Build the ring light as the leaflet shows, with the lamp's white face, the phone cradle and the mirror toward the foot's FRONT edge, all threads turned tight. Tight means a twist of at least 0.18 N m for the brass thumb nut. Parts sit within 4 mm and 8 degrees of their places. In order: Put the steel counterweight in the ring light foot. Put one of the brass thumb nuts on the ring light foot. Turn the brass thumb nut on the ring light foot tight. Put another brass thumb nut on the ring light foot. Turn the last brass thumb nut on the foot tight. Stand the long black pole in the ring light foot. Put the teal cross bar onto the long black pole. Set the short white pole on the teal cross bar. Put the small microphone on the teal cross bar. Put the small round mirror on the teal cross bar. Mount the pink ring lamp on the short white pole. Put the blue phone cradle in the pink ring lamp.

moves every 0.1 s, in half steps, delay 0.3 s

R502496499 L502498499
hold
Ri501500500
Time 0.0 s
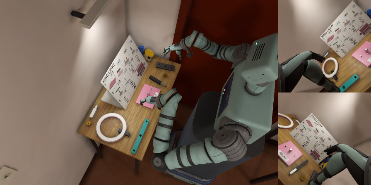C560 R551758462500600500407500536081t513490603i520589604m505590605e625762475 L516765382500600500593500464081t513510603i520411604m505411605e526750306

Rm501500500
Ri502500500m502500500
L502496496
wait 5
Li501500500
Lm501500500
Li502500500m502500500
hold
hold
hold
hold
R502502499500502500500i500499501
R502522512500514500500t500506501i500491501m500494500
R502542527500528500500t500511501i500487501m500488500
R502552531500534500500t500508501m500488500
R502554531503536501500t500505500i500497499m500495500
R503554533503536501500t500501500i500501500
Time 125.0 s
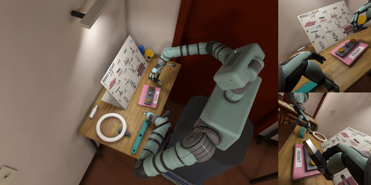C560 R528816458495593463415476453016t513524604i521553605m506554605e617757478 L522823392519591538590500455077t513505605i520416606m506417605e506766299

R492482481468518490500
R492484481470518489500
R493488480471518490500
R493490480470518492500
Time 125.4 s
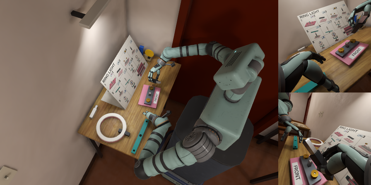C560 R526811453495582443408474471016t513524604i521553605m506554605e616758477 L522823392519591538590500455077t513505605i520416606m506417605e506766299

R493492480470518492500e506528479
R493494480471518490500e508536472
R493494480470518489500e508530475
R495494478468518490500e507528474
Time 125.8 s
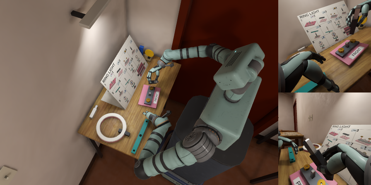C560 R524809449492567426403477490016t513524604i521553605m506554605e617761475 L522823392519591538590500455077t513505605i520416606m506417605e506766299

R495494478470518492500e510528471
R493494480471518490500t503522492m499489495e510526474
R493496480471518490500e508526472
R495502481472516492500e508528470
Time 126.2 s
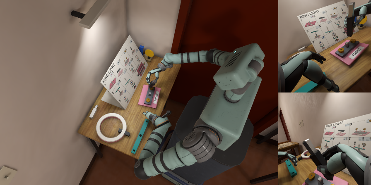C560 R522807444485549414402485508016t513524604i521553605m506554605e619768469 L522823392519591538590500455077t513505605i520416606m506417605e506766299

R497514484479512494500e503526469
R498524488487508497500e497520474
R501516494494504499500e496510485
Re498502494
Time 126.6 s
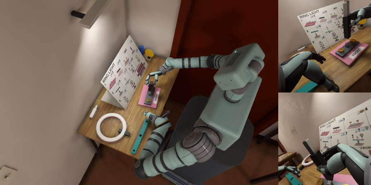C560 R520806440478533408403494522016t513524604i521553605m505553605e621773463 L522823392519591538590500455077t513505605i520416606m506417605e506766299

hold
hold
hold
hold
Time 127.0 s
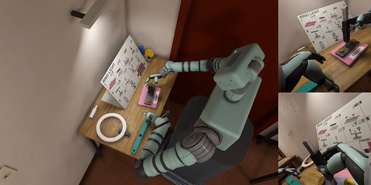C560 R520810438474525407404498527016t513524604i521553605m505553605e621776459 L522823392519591538590500455077t513505605i520416606m506417605e506766299

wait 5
R500500497499500496500
R502502496498500491500
hold
R502500499
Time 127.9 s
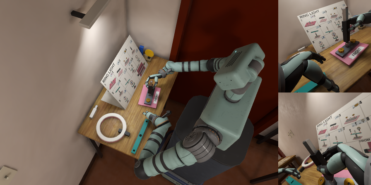C560 R520810438474525407404499527016t513524604i521553605m505553605e621776459 L522823392519591538590500455077t513505605i520416606m506417605e506766299

R502502499
R500502497
R500504497
R502506499
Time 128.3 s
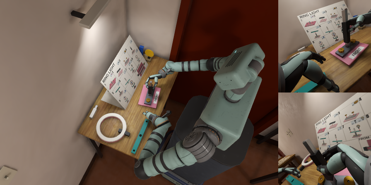C560 R520811438475525407404502527016t513524604i521553605m505553605e620775460 L522823392519591538590500455077t513505605i520416606m506417605e506766299

R502510499
R502514499
R502516499t504522492i497488496
R502516499
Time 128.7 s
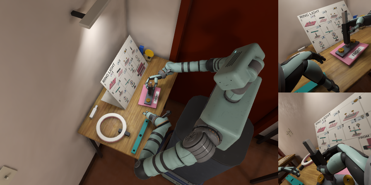C560 R520813438475525407404502527016t513524604i521553605m505553605e620776459 L522823392519591538590500455077t513505605i520416606m506417605e506766299

R502516499e489512483
R502514499e490512482
R503508497e494508489
hold
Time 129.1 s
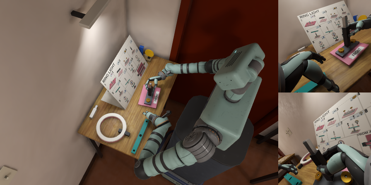C560 R520817438475525407404502527016t513524604i520553605m505553605e618777457 L522823392519591538590500455077t513505605i520416606m506417605e506766299

hold
hold
Rt502517495i499491498m499492497 L479500468496498501500t500498500i500502500m500503500
Rt501506499i500497499m500497499 L458502436491496505500t500492500i500507500m500509500
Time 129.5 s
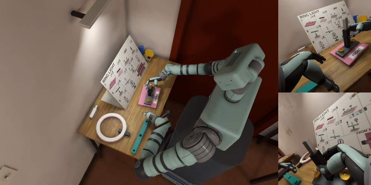C560 R520819438475525407404502527016t514524604i520553605m505553605e617779454 L522823392519591538590500455077t513505605i520416606m506417605e506766299

Rt500499500i500501500m500501500 L453502425489496506500t500489500i500511500m500512500e484460446
Rt500499500 L453504425488496505500t500490499i500510499m500512500e483454452
Rt500499500i499502500m500502500 L451504426488496505500t500491499i500509499m500505500e489456452
R501498502t500498500i500502500m500502500 L455504431489496506500t500497500i500503500m500505500e491458455
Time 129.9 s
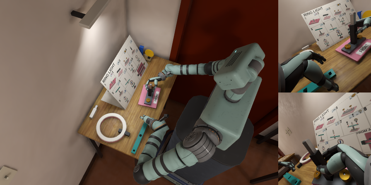C560 R520819438474525407404502527018t513523605i520553605m505554605e617779454 L516823384516593534590500457067t513501605i520421606m506422605e505763293

R504494517t500495500i500506500m500506500 L461510441491496505500m500501500
R509486536t499493500i500507500m500507500 L470516455493498504500t500492500i500504500m500505499
R515482550t499495500e500492513 L484524474t500498500i500502500m500501500
R518482556i500503500e499494511 L494530489496498501500t500493500i500503500m500504500
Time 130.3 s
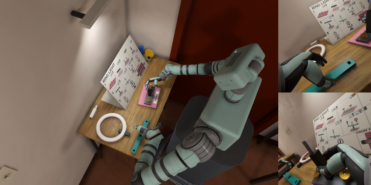C560 R520819439475525407404502527022t514521605i520556605m506556605e617779454 L505825368512596527592500460049t513492604i520430605m505431605e502753283

R512488537 L499518498t500501500m500499501
L500504500500500500500
L502498499
hold
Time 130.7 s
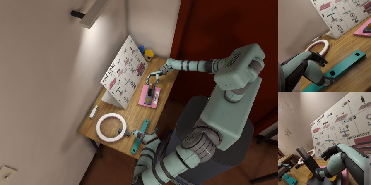C560 R523816449475526407404502527034t513516605i520562605m506563605e617777457 L502831363510597524592500461042t513487605i520432605m505434605e503752280

hold
hold
R503498500
hold
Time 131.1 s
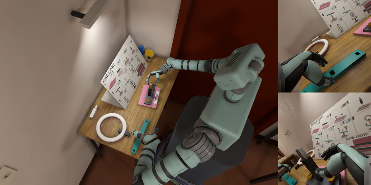C560 R523816450475526407404502527034t513516605i520562605m506563605e617777458 L502831363511597524592500461044t513489605i520433606m505432606e503752280

hold
hold
L503512503
L505526506
L506526508500500503500
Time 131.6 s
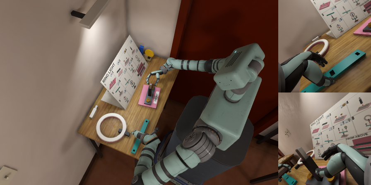C560 R523816450475525407404502527034t513516605i520562605m506563605e617777458 L502831363511597524592500461044t513489605i520433606m505432606e503752280

L505522503
L504512502500500500500
hold
hold
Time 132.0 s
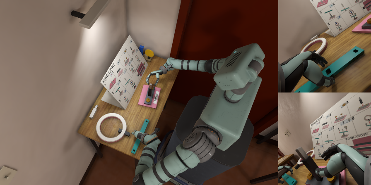C560 R523816450475525407404502527034t513516605i520562605m506563605e617777458 L502837364510597524592500461044t513489605i520433606m505432606e504756282

R502498499 Lt500497500i500503500m500503500
Lt500495500i500505500m500505500
Li500505500
Lt500495500i500506500m500505500
Lt500496500i500506500m500505500
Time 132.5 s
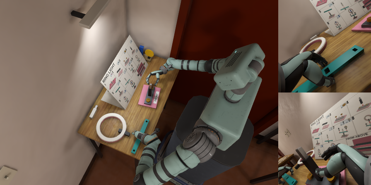C560 R523816450475525407404502527034t513516605i520562605m506563605e617777458 L502838364510597524592501461042t513488605i520434606m505433605e505757283

Lt500496500i500506500m500505500
Lt500496500i500506500m500505500
Lt500495500i500506500m500505500
Lt500500499i500501500m500505500
